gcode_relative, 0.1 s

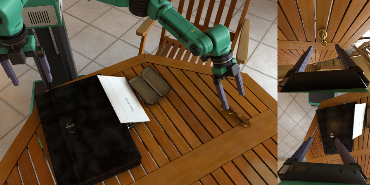R 474 68 980, 0 0 -100, 0 100 0, 80. L 507 693 805, 47 30 -83, -54 84 0, 80. Camera 1025 280 1556, -62 10 -78, 16 99 0

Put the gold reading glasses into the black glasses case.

T2 G91 G1 X-0.5 Y-0.2 Z-1.7 A0.0 B0.0 C0.0 S68.0
